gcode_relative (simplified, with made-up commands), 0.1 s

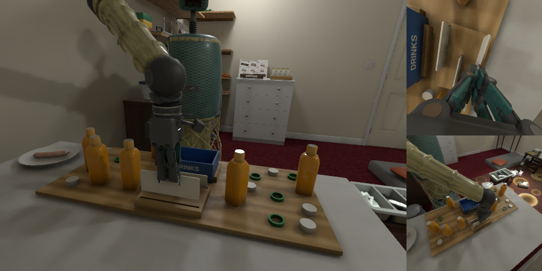R 908 -70 115, 1 0 -100, 95 -30 1, 2. Camera 1374 -22 373, -95 7 -32, 7 100 3

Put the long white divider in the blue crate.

G91 G1 X-17.6 Y5.2 Z11.5 A0.0 B0.0 C0.0 S0.0
